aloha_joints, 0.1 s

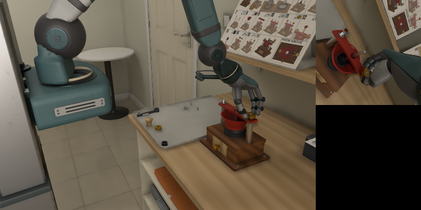R joints 18 36 125 -24 -28, 542 -163 171, 5 -31 -95, 100 6 3, 28, tips 16 26 123, 23 70 124, 6 69 124. Torso joints 736. Base. Camera -37 -667 525, 42 81 -40, 88 -48 -4
[0.322, 0.625, 2.187, -0.411, -0.487, 0.29, 0.016, 0.026, 0.123, 0.023, 0.070, 0.124, 0.006, 0.069, 0.124, 0.736, 0.000, 0.000, 0.000]

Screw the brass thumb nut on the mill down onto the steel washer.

[0.320, 0.625, 2.186, -0.406, -0.490, 0.26, 0.015, 0.027, 0.125, 0.023, 0.067, 0.126, 0.006, 0.067, 0.125, 0.736, 0.000, 0.000, 0.000]
